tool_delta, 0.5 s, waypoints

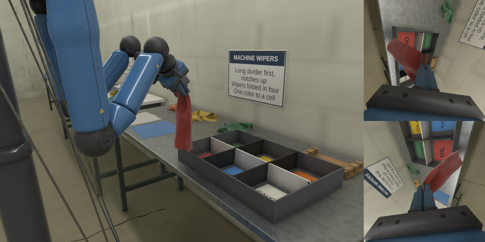R 0 173 958, 35 69 63, -63 67 -39, 6. L -42 172 1027, 64 74 22, 64 -67 38, 3. Base. Camera 512, -1 29 96, 100 5 0

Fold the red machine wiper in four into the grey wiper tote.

R501498501500501500494 L504500501500501500498 B490488499
